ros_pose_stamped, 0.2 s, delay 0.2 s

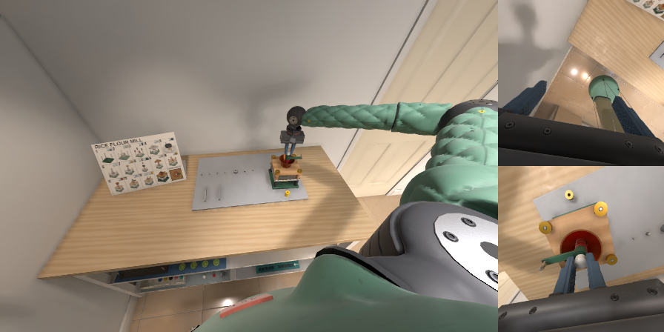R 654 -532 236, 0 0 -100, 45 89 0, 19. L 588 555 633, 0 0 -100, 0 -100 0, 110. Base. Head -26 45. Camera 133 -36 813, 63 -31 -71, -44 -90 0
right_pose: {position: {x: 0.6540, y: -0.5316, z: 0.2362}, orientation: {x: -0.233, y: -0.973, z: 0.000, w: 0.002}}
right_gripper: {position: 0.0189}
left_pose: {position: {x: 0.5883, y: 0.5554, z: 0.6333}, orientation: {x: 1.000, y: 0.000, z: -0.001, w: 0.000}}
left_gripper: {position: 0.1100}
base: {forward: 0.0000, left: 0.0000, turn_left: 0.000}
head: {pan: -0.457, tilt: 0.779}

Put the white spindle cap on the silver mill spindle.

right_pose: {position: {x: 0.6540, y: -0.5322, z: 0.2295}, orientation: {x: -0.233, y: -0.972, z: 0.000, w: 0.002}}
right_gripper: {position: 0.0000}
left_pose: {position: {x: 0.5887, y: 0.5553, z: 0.6332}, orientation: {x: 1.000, y: 0.000, z: -0.001, w: 0.001}}
base: {forward: -0.0001, left: 0.0000, turn_left: 0.000}
